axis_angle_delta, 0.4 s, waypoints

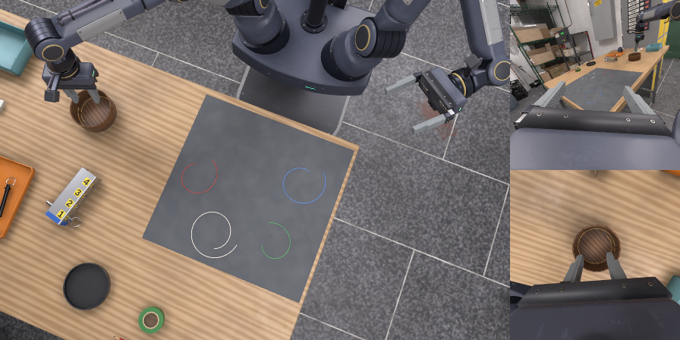R 518 -474 92, 17 5 -98, 33 -95 1, 44. L 321 281 194, 67 -74 -7, -72 -62 -31, 110. Base. Camera 749 67 1108, -19 -7 -98, -33 94 0

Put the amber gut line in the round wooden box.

right position: -4.0 2.3 5.5; rotation: 0.31 -0.91 -0.27 12.9; gripper: 7.5
left position: 0.0 0.1 0.0
base: 0.0 0.0 0.0
